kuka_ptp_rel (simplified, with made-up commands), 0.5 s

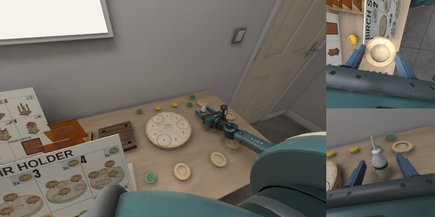R joints -8 53 -12 91 -58 -9 -69, 530 -443 44, 97 1 -23, 1 -100 0, 70. L joints 65 98 -35 112 -65 111 -73, 294 432 341, 3 -17 -98, -99 10 -5, 69. Torso joints 427. Base. Head -21 42. Camera 108 -30 542, 70 -26 -66, -35 -94 0

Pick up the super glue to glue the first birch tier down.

R: PTP_REL {A1 0.25, A2 -0.10, A3 -0.18, A4 -0.18, A5 -0.04, A6 0.07, A7 -0.04}
R: GRIP(20.4)
L: PTP_REL {A1 -0.02, A2 -0.10, A3 0.02, A4 -0.05, A5 -0.06, A6 0.05, A7 0.03}
L: GRIP(55.0)
